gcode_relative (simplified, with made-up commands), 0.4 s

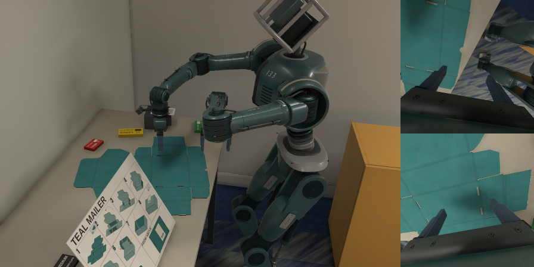R 520 -68 102, -1 0 -100, 0 -100 0, 101. L 304 36 129, 0 -1 -100, -100 0 0, 91. Base. Camera 499 1432 986, -8 -87 -49, -100 8 3

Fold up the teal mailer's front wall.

T1 G91 G1 X3.4 Y5.0 Z-67.7 A-0.1 B-0.4 C0.4 S100.0
T2 G91 G1 X1.9 Y1.5 Z-32.2 A0.1 B0.0 C0.3 S51.5
